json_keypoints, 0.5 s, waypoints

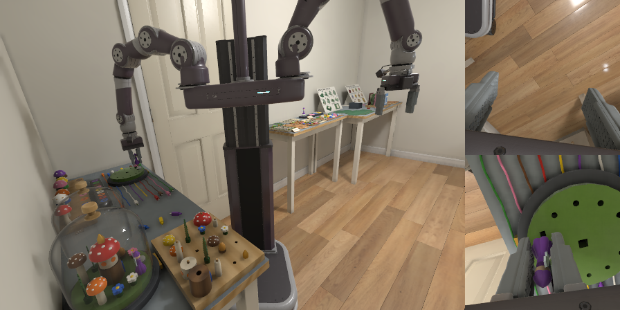R -70 -565 866, 1 1 -100, 62 -79 0, 22. L 66 546 1058, 0 0 -100, 0 100 0, 94. Base. Camera 879 25 1199, -94 -10 -32, -7 99 -8
{"right": {"points": [-71.1, -566.1, 985.8, -83.4, -548.4, 865.9, -57.4, -581.7, 865.8]}, "left": {"points": [65.7, 545.8, 1177.6, 65.8, 602.6, 1057.6, 65.8, 488.6, 1057.7]}, "base": [0.0, 0.0, 0.000]}

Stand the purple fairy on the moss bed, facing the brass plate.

{"right": {"points": [-75.2, -569.0, 965.3, -86.5, -554.3, 845.3, -64.0, -583.1, 845.3]}, "left": {"points": [66.1, 545.8, 1177.6, 66.1, 602.7, 1057.5, 66.1, 488.7, 1057.6]}, "base": [0.0, 0.2, 0.000]}
